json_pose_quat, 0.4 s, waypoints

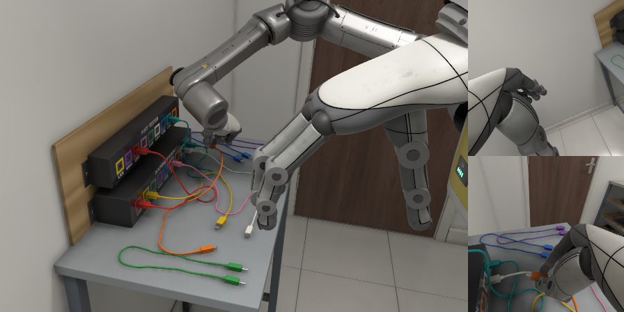R 662 -301 106, 36 -36 -86, -69 -72 1, 0, tips 17 39 133, 18 61 135, 7 49 68, -11 46 60. L 462 403 396, 0 0 -100, -100 0 0, 104, tips 9 10 133, 25 -112 135, 6 -113 135, -11 -113 131. Base. Camera 535 696 585, 6 -89 -46, -100 -8 4
{"right": {"position": [0.662, -0.301, 0.106], "rotation": [0.104, 0.895, -0.360, 0.241], "gripper": 0.000, "thumb": [0.017, 0.039, 0.133], "index": [0.018, 0.061, 0.135], "middle": [0.007, 0.049, 0.068], "ring": [-0.011, 0.046, 0.060]}, "left": {"position": [0.462, 0.403, 0.396], "rotation": [0.001, 0.707, -0.707, -0.001], "gripper": 0.104, "thumb": [0.009, 0.010, 0.133], "index": [0.025, -0.112, 0.135], "middle": [0.006, -0.113, 0.135], "ring": [-0.011, -0.113, 0.131]}, "base": [0.000, 0.000, 0.000]}

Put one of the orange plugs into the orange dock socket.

{"right": {"position": [0.692, -0.316, 0.077], "rotation": [0.077, 0.942, -0.221, 0.242], "thumb": [0.020, 0.063, 0.123], "index": [0.022, 0.037, 0.124], "middle": [0.007, 0.048, 0.068], "ring": [-0.011, 0.045, 0.061]}}
